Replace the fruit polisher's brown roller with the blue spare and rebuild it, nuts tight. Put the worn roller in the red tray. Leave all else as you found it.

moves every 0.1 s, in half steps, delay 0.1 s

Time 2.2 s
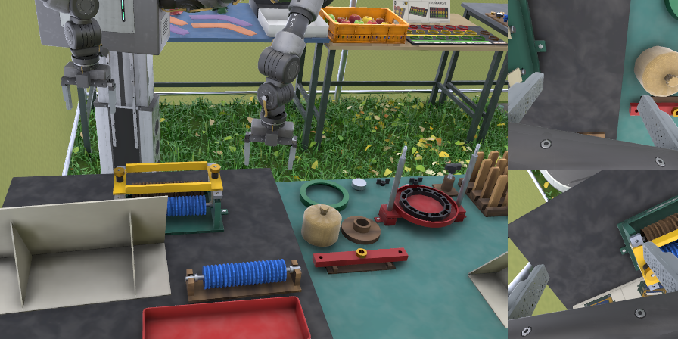C533 R397668580500600500600500495110e350568557 L522692562500600500600500495110e542575596

hold
B500500504
B499500514
B498500529
L503500504 B497500544
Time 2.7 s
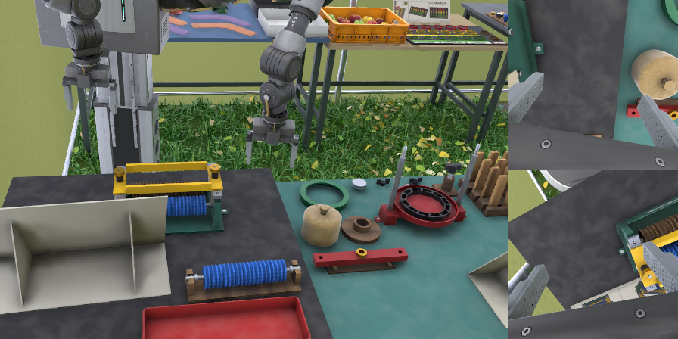C533 R400668580500600500600500499110e354568556 L526692567500600500600500499110e545575602

L505500505 B497500556
B496500565
R502500502 L501500504 B495500572
B495500575
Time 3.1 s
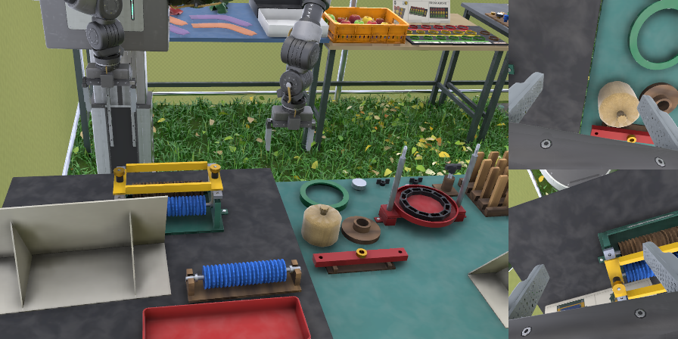C533 R413668583500600500599500515110e367568552 L539692590500600500599500514110e551575624

B496500574
B496500573
B495500567
B496500559
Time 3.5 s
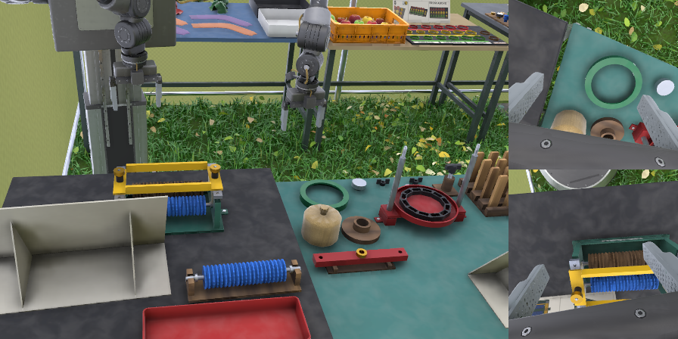C533 R429668591500600500593500535110e392568551 L550692625500600500594500535110e555575661

B497500547
B498500534
R497500496 L499498494 B498500519
hold
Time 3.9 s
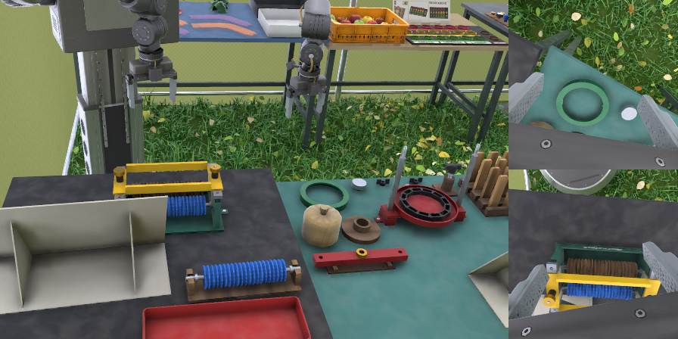C533 R437668597500600500588500548110e409568553 L554692647500600500588500547110e553575687

R495500497 L499500494
hold
hold
hold
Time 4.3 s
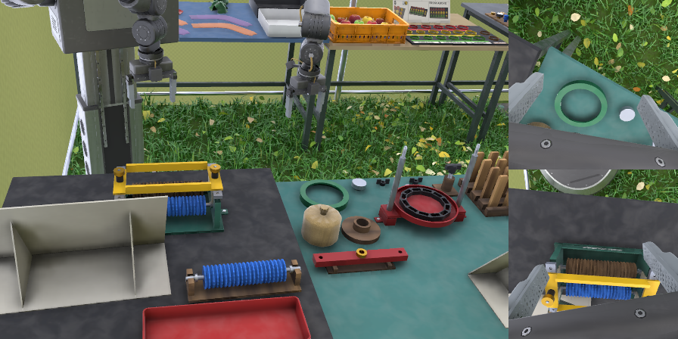C533 R437668597500600500588500548110e408568553 L553692646500600500588500547110e553575686

hold
hold
L500498500
L503496504500504500500
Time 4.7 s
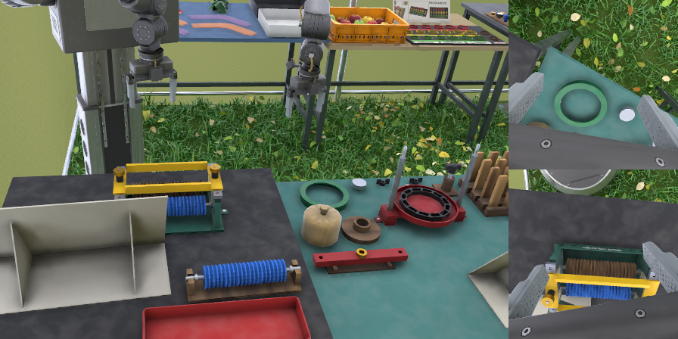C533 R437668597500600500588500547110e408568553 L554692646500600500588500547110e553575686

L505494509498506498500
L506494515498508498500
L507494517498510498500
L507492519496514501500
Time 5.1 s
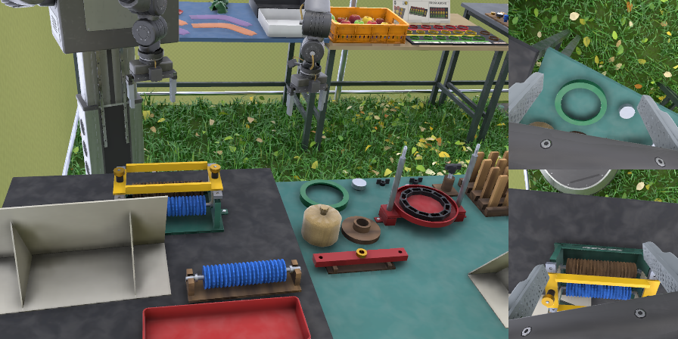C533 R437668597500600500588500547110e408568553 L555691648500600499590500543110e552575690

L505492520496516501500
L503494522496518499500e493516550
L499498522494522499500
L493502519492526501500
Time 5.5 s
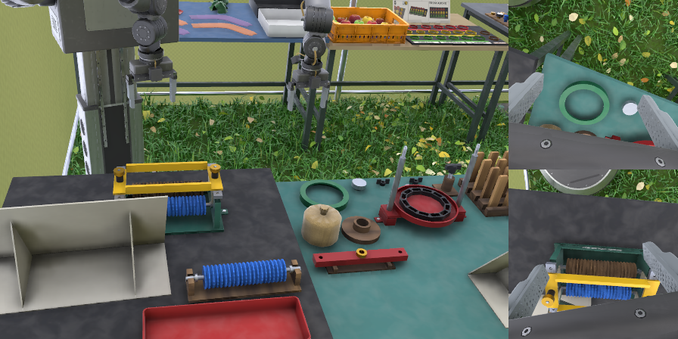C533 R437668597500600500588500547110e408568553 L556690652500600495595501532110e551577698

L488506514490528503500e489532550
L481510509490532503500e488544556
L474514500488536504500e488552554
L466518489486540502500e488558544
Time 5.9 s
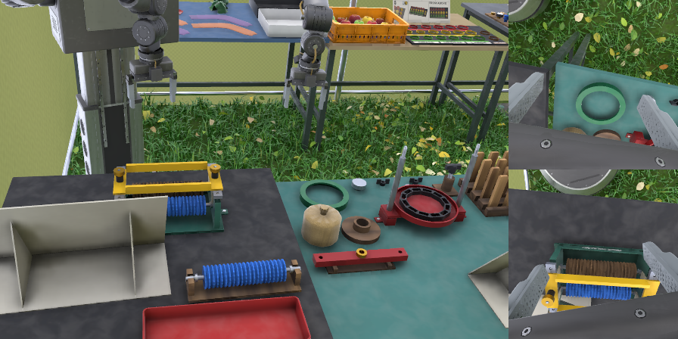C533 R437668597500600500588500547110e408568553 L552692655496599488600505507110e549586712

L458522478484544502500e489566534
L450522465482550503500
Re500498500 L446520451480554503500e494578513
L441520440478558501500e494584501
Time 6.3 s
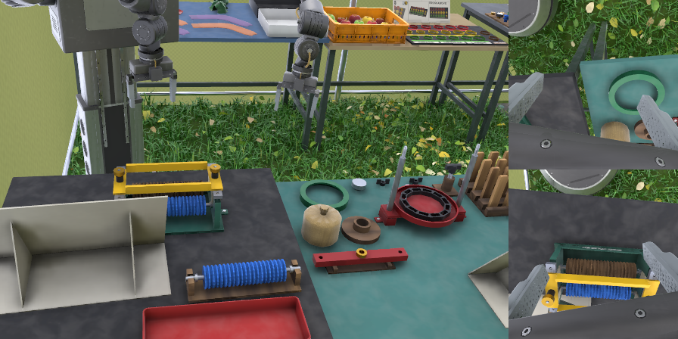C533 R437668597500600500588500547110e408568553 L544696650489597479597506477110e547596717

L435514427476562499500e498580486
L430510419473564498500e500578472
L428502409471568494500e502576459
L425496404471572492500e504572445
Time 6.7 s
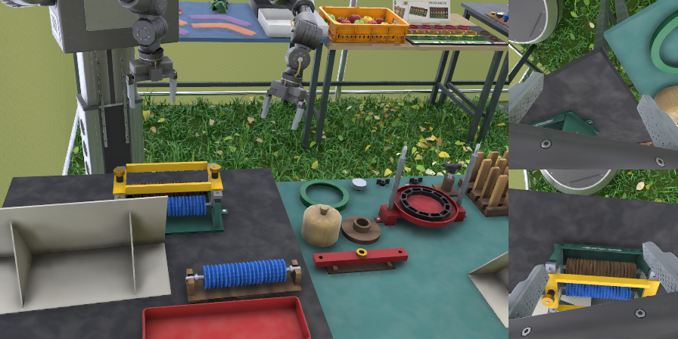C533 R437668597500600500588500547110e408567553 L530698635478593470578498437110e547613715

L425486402468572490500e505564435
L425478402468574486500e507552424
L425474404467574483500e508542416
L430466407469574480500e509530410
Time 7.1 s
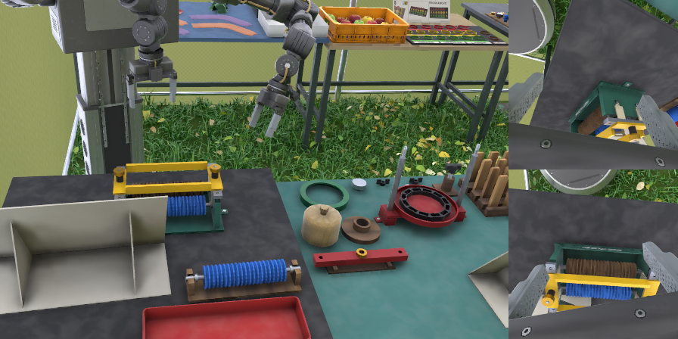C533 R437668597500600500588500547110e408567553 L513695613466587464529473408110e548628697

L431462415469572478500e507522406
L436460422471570478500e507510408
L441458430470568476500e505498408
L446458437472564476500e504490415
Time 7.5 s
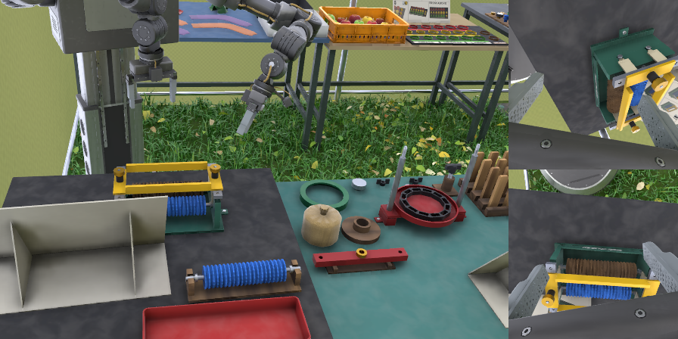C533 R437668597500600500588500547110e408568553 L501688598461585464483455413110e549631683

L450458445474560475500e500488417
L457462452478554477500e499484421
L464464459480550477500e498480430
L469468466483544478500e499474437
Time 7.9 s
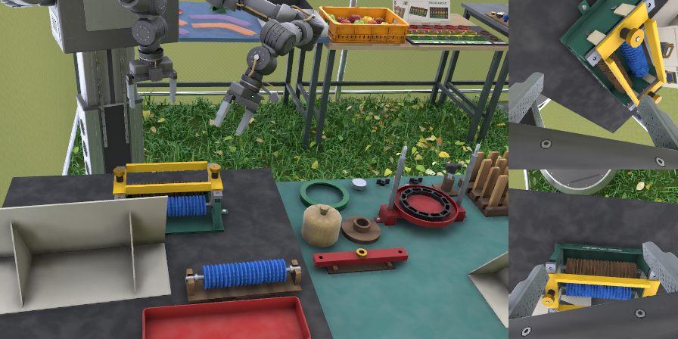C533 R437668597500600500588500547110e408567553 L491680588461585465442447438110e548629666

L474472471485538480500e499474448
L480476477487532482500e498476456
L485480482490528485500e497480466
L488484488492520489500e499484476
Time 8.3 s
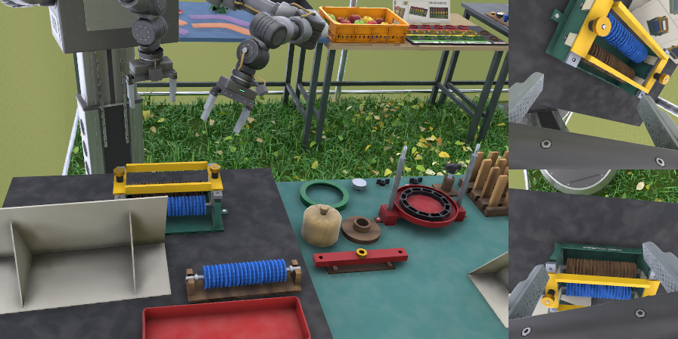C533 R437668597500600500588500547110e408567553 L486674582464587466420452464110e547623653

L491490491495512493500
L495494497497506496500
hold
hold
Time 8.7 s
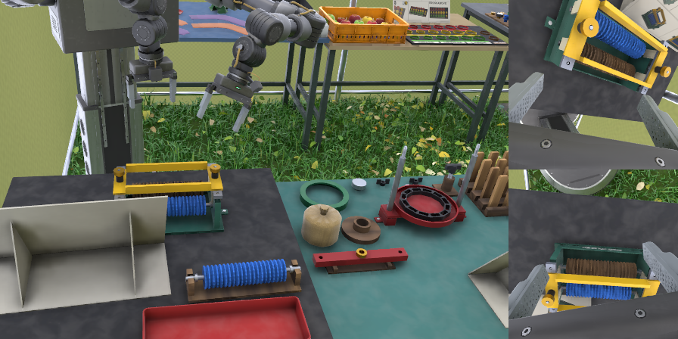C533 R437668597500600500588500547110e408567553 L485672581464587466417454470110e547621650

hold
R496504486500528500500 L499502496502502498500
R490510473500558500500 L499504492503502495500e499484482
R486514462500578500500 L498508488505504493500e498478474
R486514456500586500500 L500508486505504491500e496478470
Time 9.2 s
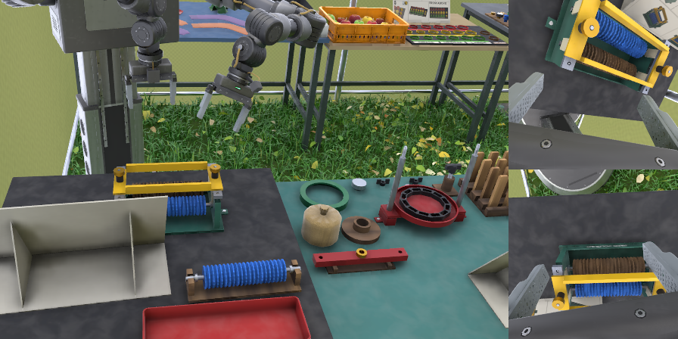C533 R436669594500600500597500523110e405570549 L485673580466588467415456470110e547619647

R486514456500592500500 L500508486506504489500e491480463
R486514458500594500500 L500510486508504489500e488480457
R486516458500594500500 L499512482508506489500e483478450
R486516456500594500500 L499514480510506486500e480476446
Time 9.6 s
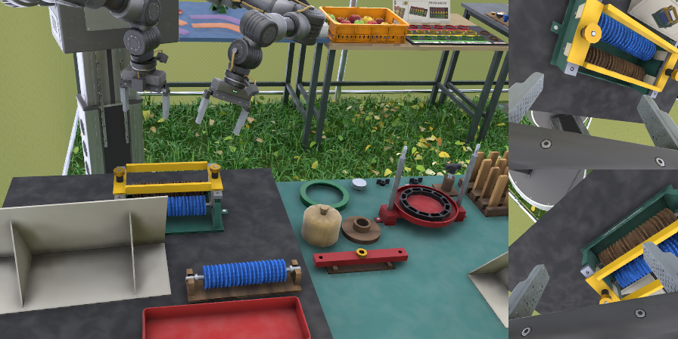C533 R433672586500600500594500467110e400572544 L485675577471591472412463471110e545616641

R486516456500594500500 L501514478512506484500e478468443
R486516456500592500500 L501514478512508484500e476462443
R486516456500592500500 L501514476512508484500e471456440
R486514456498592500500 L501514478512508484500e470460444
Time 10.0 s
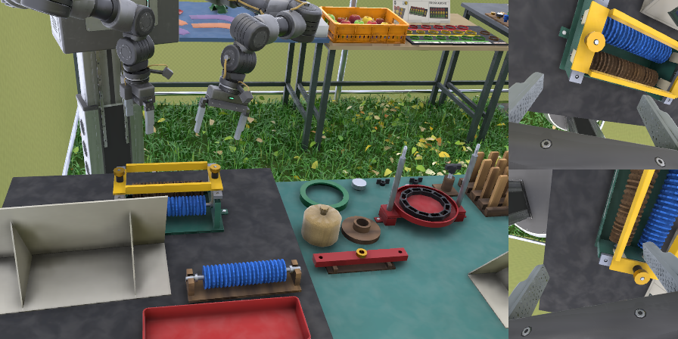C533 R430675577500600501554501416110e393577538 L485678573479596480407474473110e540610630

R484514458498592500500 L499514478512508486500e466462444
R486514458498594500500 L501512480512508486500e464462447
R486514458500594500500 L501512480510506486500e462468449
R486516458500594500500 L501512482510506488500e463476453
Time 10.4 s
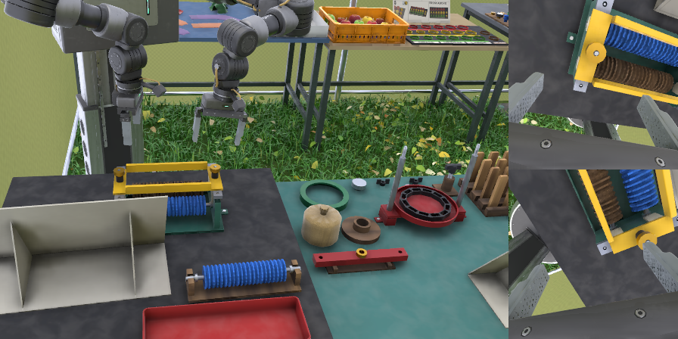C533 R427679567500600500483500402110e384582533 L485681568489599490404487477110e531600616

R486514458500592500500 L499510482509506491500e466478460
R486514458500592500500 L500508486509504491500
R486514456500594500500 L501506490507504491500e471480470
R488516457498592500500 L501504492505504493500e478482477
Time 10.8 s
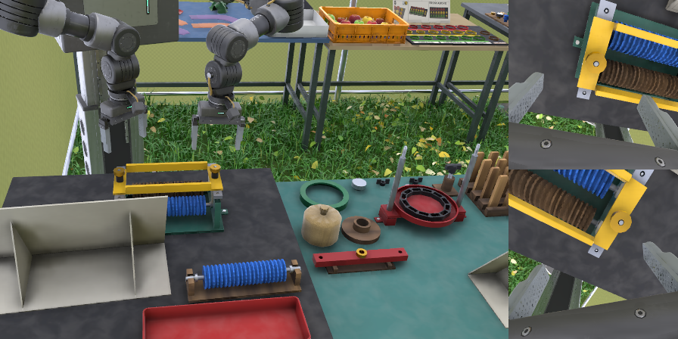C533 R423682558500600501426500433110e376586529 L485683564496600497402496480110e525596609

R489512463498580500500 L499504492503504495500e481482482
R492510471500564500500 L501502494503502495500e482486484
R493506483500538500500 L501502496e488492490
hold
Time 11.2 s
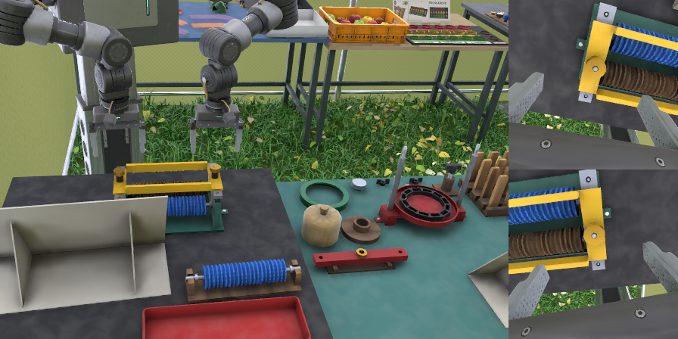C533 R421684552500600500403500476110e372589527 L485684563500600499402499482110e522594607

hold
hold
hold
hold
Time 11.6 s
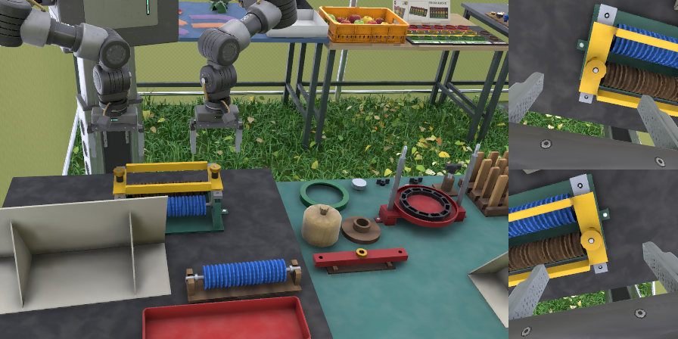C533 R421684551500600500402500482110e372589527 L485684563500600500402500482110e521594606

R500504498500530500460 L500504498500530500460e489480494
R501508496500560500460 L499508496500560500460
R501510494500580500460 L501510494500580500460e489478492
R501512494500586500500 L501512494500586500460e489486492
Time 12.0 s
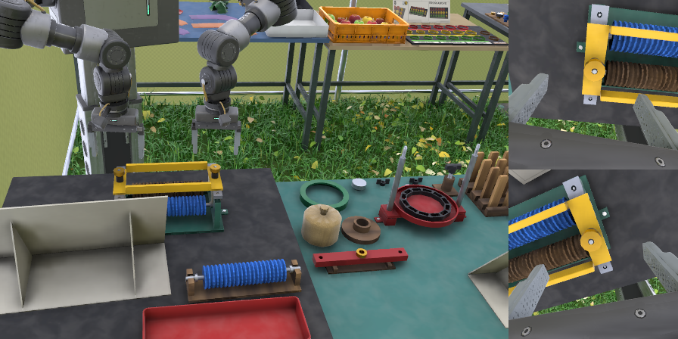C533 R421685551500600500400500502109e372590527 L485685562500600500400500502093e520591605

R501516494500586500460 L501516492500588500467e486498490
R501520494500586500466 L499520494500588500500e493506493
R501526494500586500500 L501528494500584500500e491506491
R501536496500578500500 L501536494500576500500e488510490
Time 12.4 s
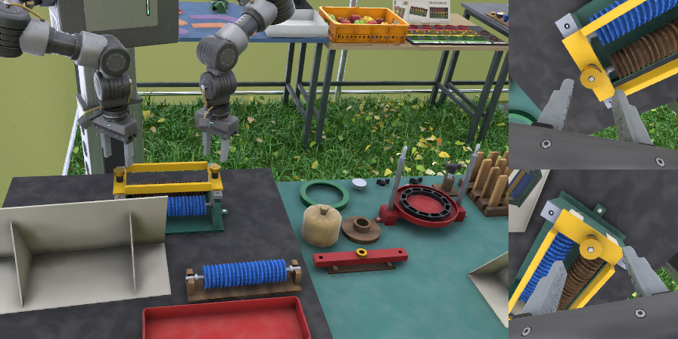C533 R421689549500600500424500565052e371596526 L485689561500600500424500565046e517590603

R500544498500548500500 L500544498500550500500
R500540498500518500500 L500540498
R500530500 L500530500
R500516502500500500460 L500516502500500500460
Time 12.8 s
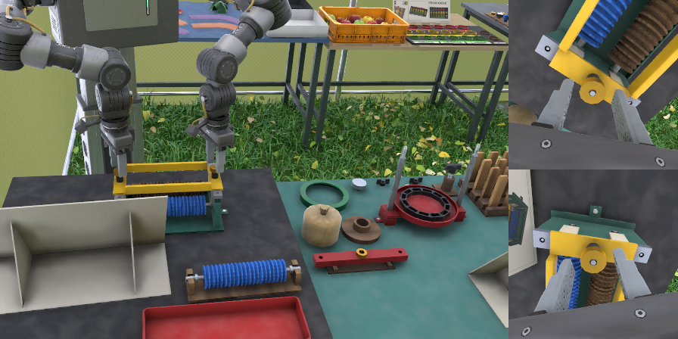C533 R421696548500600500446500584046e371602527 L485696560500600500446500584046e515594602

R500506502500500500460 L500504500500500500460
R498502502500500500460 L500500500500500500460
R498500500500500498464 L500500500500500500464
hold
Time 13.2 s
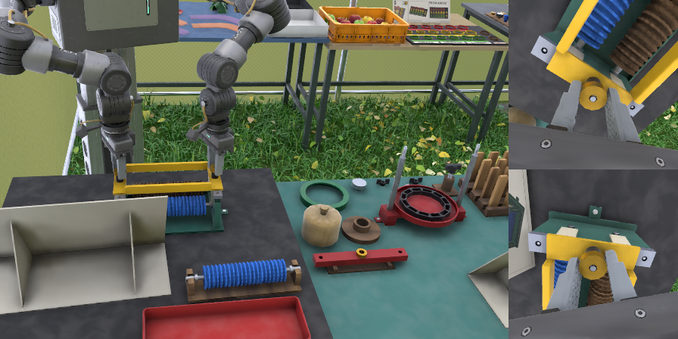C533 R421698549500600500446500584027e371604527 L485698560500600500446500584027e515595602

hold
hold
hold
R498500500498456500500 L498500500500454500500
R498498500498412500500e508478501 L498500500500408500500
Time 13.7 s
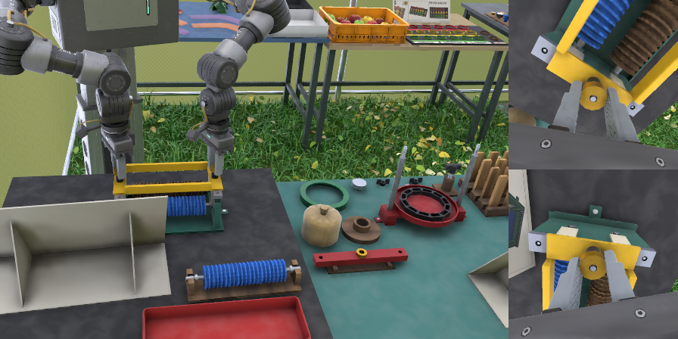C533 R421698549500600500439500579027e371604527 L485698560500600500439500579027e515596602

R498498500500386500500 L498500500500384500500
R500498500500386500500 L498500500500382500500
R500498500498388500500 L498500500500384500500
R500498500500390500500e508478503 L498500500500384500500
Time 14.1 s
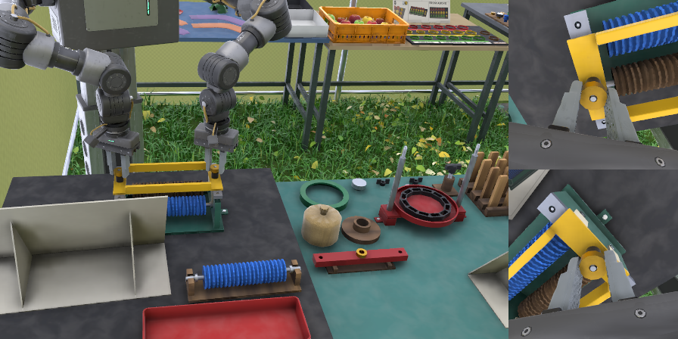C533 R421698549500600500401500512027e373600527 L485698560500600500400500509027e517602604

R500498500500388500500 L498500500500384500500e505522507
R500498500500388498500 L498500502500384500500
R500498500500386498500 L498500500500384500500e500502502
R500498500500388498500 L498500500500386500500e500498500
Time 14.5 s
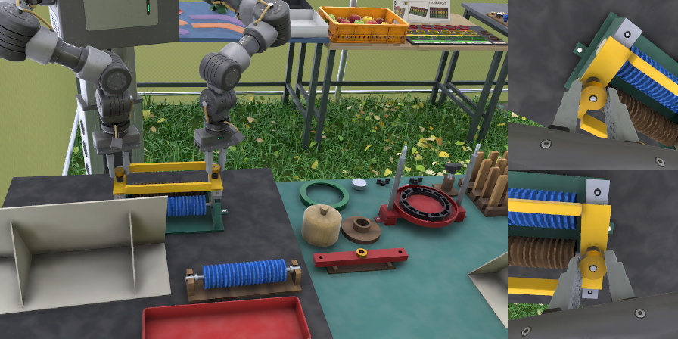C533 R421698549500600500422500438027e375595528 L485698560500600500425500433027e518605605

R500498500500388498500 L498500500500384500500e497494496
R500498500500390498500 L498500502500384500500
R500498500500388498500 L498500502502384500500e498500498
R500498500500388498500e502490502 L498500502502384500500
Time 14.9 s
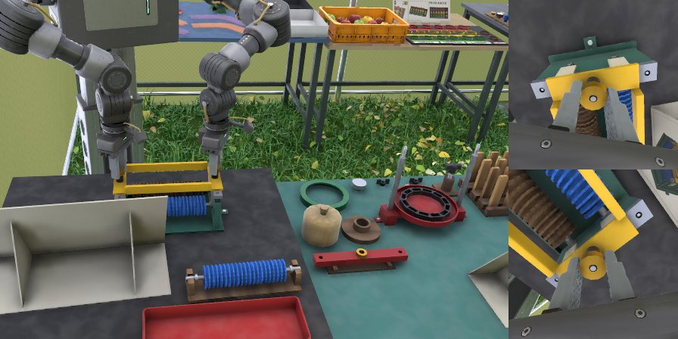C533 R421698549500600500489500401027e377591529 L485698560500600500497500400027e518605605

R500498500500388498500 L498500502500384500500e500494500
R500498500500388498500e502494502 L498500502500384500500
R500498500500388498500e493502497 L498500502502384500500e495492495
R500498500500388500500e493506497 L498500502500384500500
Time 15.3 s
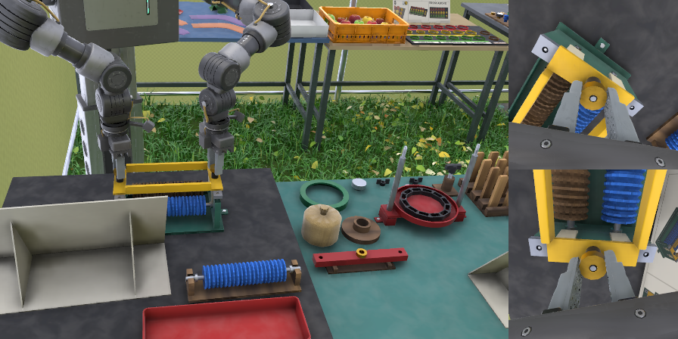C533 R421698548500600500563500422027e378590529 L485698560500600500571500430027e518605605

R500498500500388500500 L498500502500384500500e500494500
R500498502500388498500 L498500502500384500500
R500498502500386500500 L498500502500384500500e500512502
R500498502500394500500 L498500502500390502500
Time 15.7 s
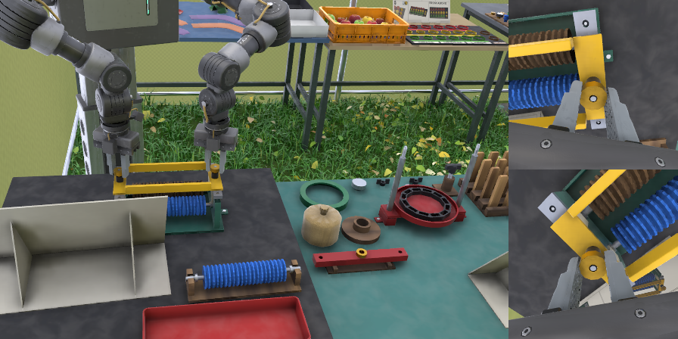C533 R421698548500600500599500490027e379588530 L485698560500600500600500503027e518606605

R500498502500432500500 L498500502500428502500
R500498502500474500514 L498500502500472500514
R500498502500496500511 L498500502500496500511
R500498500500500500500
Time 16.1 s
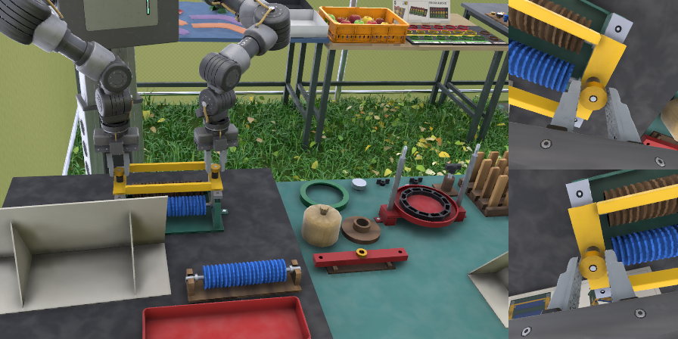C533 R421698549500600500598500520041e380587530 L485698560500600500594500535041e518608605

hold
R498500500500508500500 L502500498500506502500
R498500500500544500500 L502500498500544500500
R500500500502584500500 L500500500500584500500e497480494
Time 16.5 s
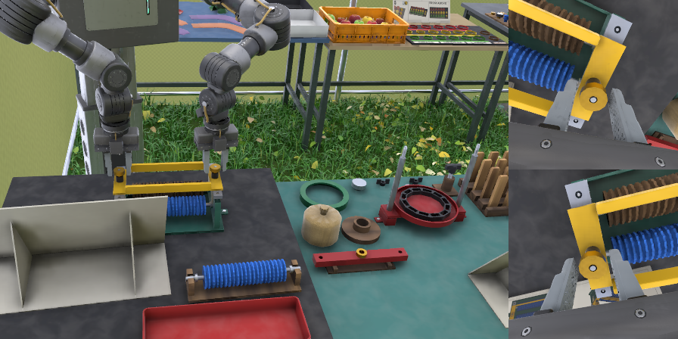C533 R421698549500600500599500516038e380587530 L485698560500600500595500531038e519608605

R500500500500606500500 L498498500500606500500
R498500500500610500500 L498498500500610500500
R500500500500612500500 L500498500500612500500e495472495
R500500500500612500500 L500500502500612500500
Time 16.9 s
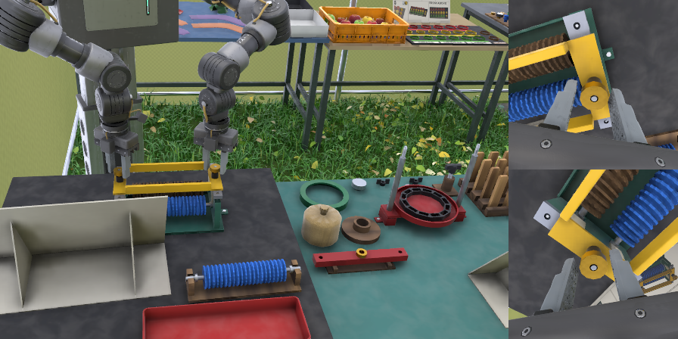C533 R421698548500600500578500438038e376592528 L485698560500600500587500450038e518603604

R500502502500612500500e491514495 L502500500500612500500
R500500500500610500500 L500500500500610500500
R500500502500610500500 L500498500500610500500
R498500500500610500500 L498500500500612500500e490470489
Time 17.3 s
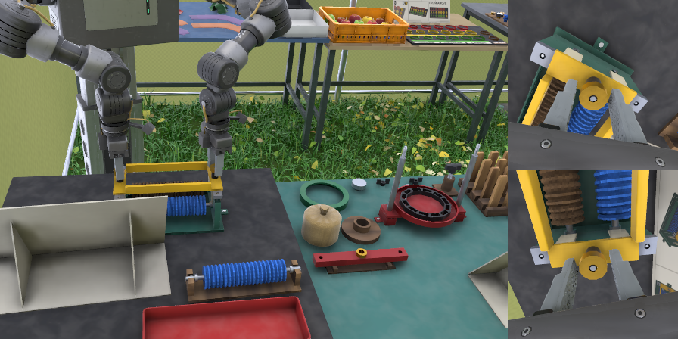C533 R421698549500600500511500401038e374596528 L485698560500600500526500403038e516598602

R500500500500612500500 L500500500500612500500
R500500500500612500500 L500498500500610500500
R500500500500610500500 L500498500500610500500
R500500500500610500500e494516499 L500500500500612500500
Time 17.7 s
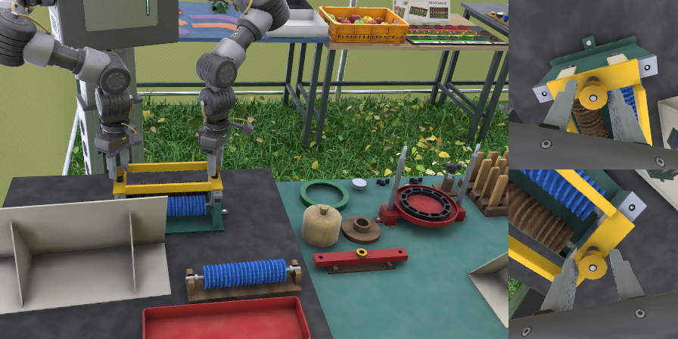C533 R421698548501600500438500422038e372600527 L485698560500600500450500413038e513592601

R500500500500612500500 L500500500500612500500e495484497
R500500500500612502500 L500500500500612500500e500502500
R500500502500610502500 L500500502500610500500
R500500502500612500500e498510500 L500500500500610502500e502500502
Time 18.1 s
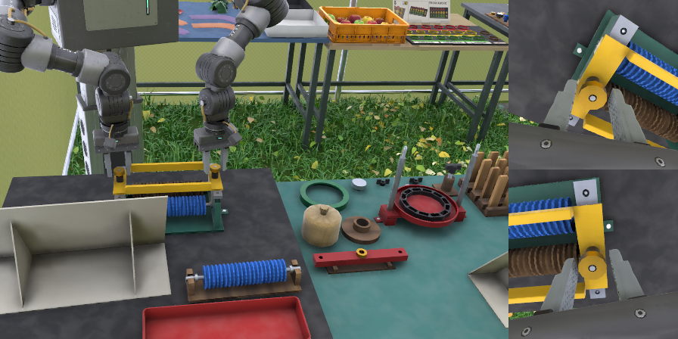C533 R421698548500600500402500479038e371603527 L485698560500600500406500465038e513591600

R500500500500612500500e500494500 L500500500500610502500e505500503
R498500500500610500500 L500500500500610500500e507504503
R500498500500610500500 L500498500500612500500e500502500
R500500500500610500500e502496500 L498500502500612500500e498500498
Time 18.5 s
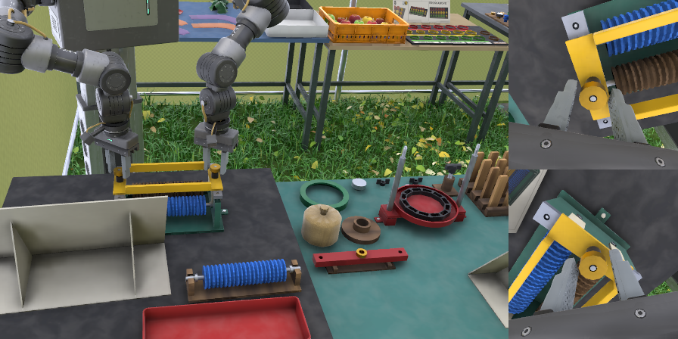C533 R421698549500600500422500563038e370604527 L485698560500600500414500550038e513591600

R500500500500610500500e504490501 L498500500500610500500e498500500
R500498500500610500500 L500500500500610500500
R500500502502612500500e496510501 L500500500500612500500e505502503
R500500500502612500500e500498500 L500498500500610500500
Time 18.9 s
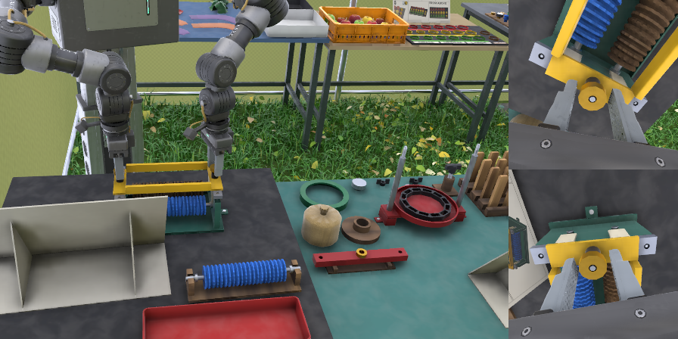C533 R421698549500600500488500599038e370604527 L485698560500600500474500597038e512590600

R500500500500612500500e500498500 L500500500500612500500
R500500500500604500500 L500500500500604500500
R498500500500568500500 L500500500500568500500
R498500500
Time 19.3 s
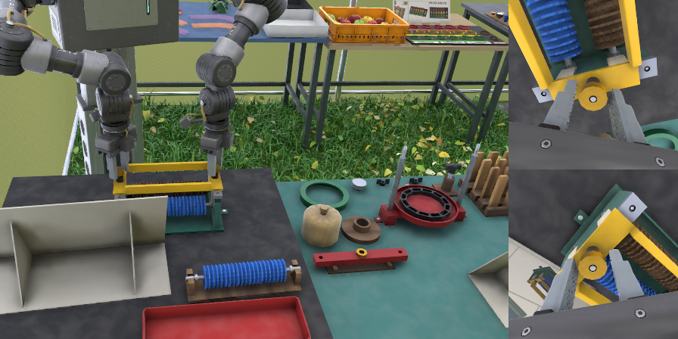C533 R421698549500600500551500586038e370605527 L485698560500600500537500593038e511588599

R500500500500504500500 L500498500
R502500502500500500462 L500498502500500502462
hold
L500500500
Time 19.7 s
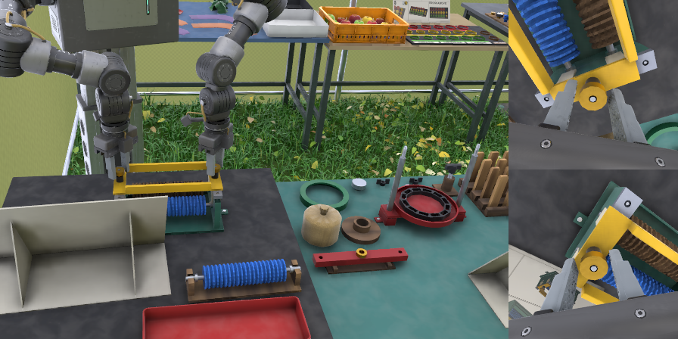C533 R421698548500600500555500583038e370605527 L485698560500600500542500591032e510587599

hold
hold
hold
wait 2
R498500500500456500500e504484499 L500500500500456498500
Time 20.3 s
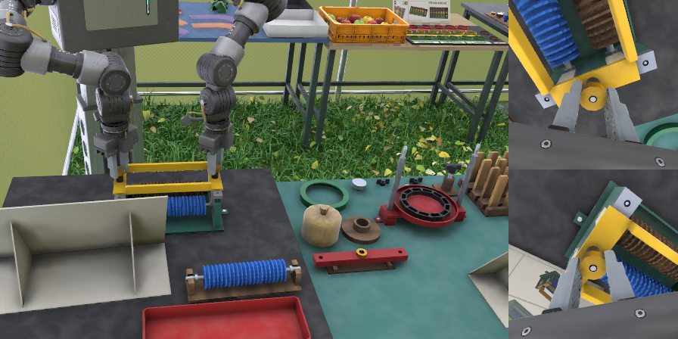C533 R421698548500600500555500583027e370605527 L485698560499600500542500591027e511587599

R498500500500412500500 L500500500500412498500
R500500500500390500500 L500500500500390500500
R500500500500390500500 L500500500500390500500
R500500500500390500500 L500500502500388500500
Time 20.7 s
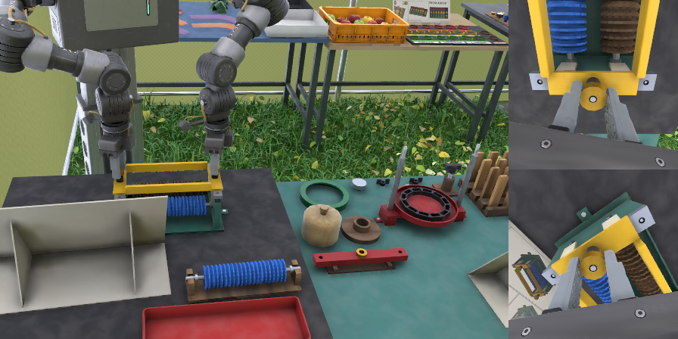C533 R421698548500600500500500600027e371602527 L485698560500600500485500599027e513592601

R500500500500390500500e510480503 L500500502500390500500
R500500500500388500500 L500500502500388500500
R498500500500388500500 L500500502500388500500
R498498500500388500500e510478501 L500500502500388500500
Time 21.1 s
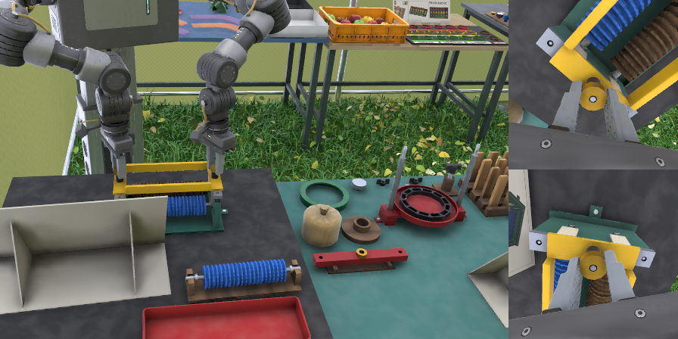C533 R421698548500600500429500571027e373598527 L485698560500600500419500559027e516598602

R500498500498390500500 L500500502500390500500
R500498500498388500500 L500500502500390500500
R500498500500388498500e511476505 L498500502500390500500
R500498500500390498500 L498500502500390500500
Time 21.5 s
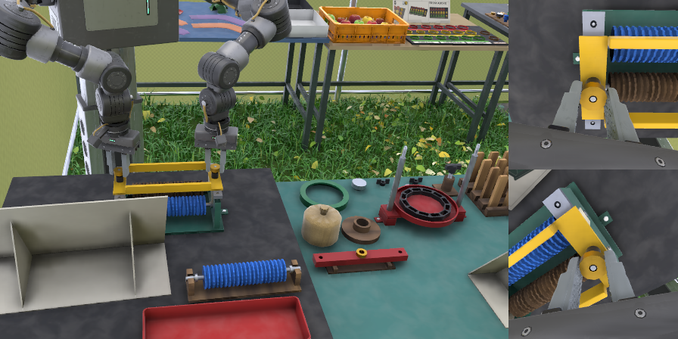C533 R421698549500600500400500500027e376594528 L485698560500600500401500485027e518603604

R500498500500390498500 L498500502500388500500e503508504
R500498500500388498500 L498500502500388500500e502504502
R500498500500388498500e502494502 L498500502500388500500e502504502
R500498500500388498500 L498500502500388500500e500498500
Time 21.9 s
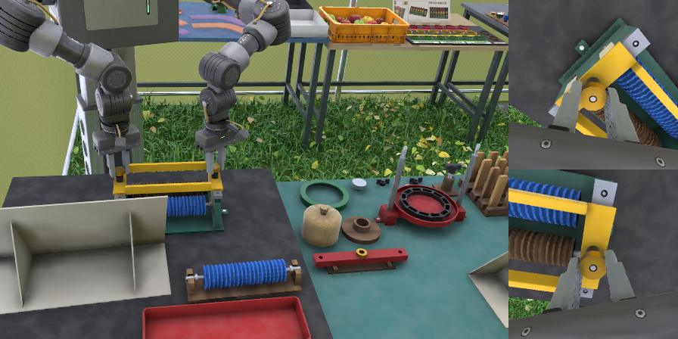C533 R421698549500600500429500429027e378590529 L485698560500600500441500420027e518605605

R500498500500390498500e502496502 L498500502500390500500
R500498500500388498500e493506497 L498500502500390500500e500498500
R500498500500388498500 L498500502500388500500
R500498500500388498500e498500498 L498500500500388500500e500496498
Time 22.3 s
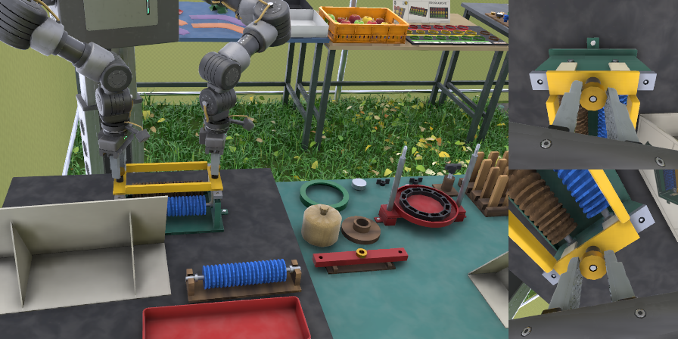C533 R421698548500600500500500400027e378590529 L485698560500600500515500401027e518605605

R500498500500388498500e496502499 L498500500500388500500
R500498500500388500500 L498500500500388500500e497498496
R500498500500390500500e500496500 L498500500500390500500e500500500
R500498500500388498500e493504497 L498500500500388500500e500496500
